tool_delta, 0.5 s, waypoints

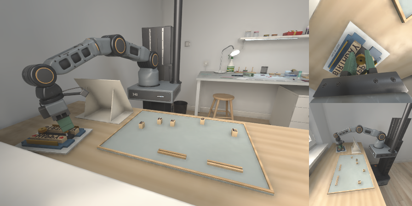R -327 248 480, 16 98 13, 63 0 -78, 24. Base. Camera 312, 0 33 94, 100 1 0

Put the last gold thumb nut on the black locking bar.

R498500507500500500477 B500500500
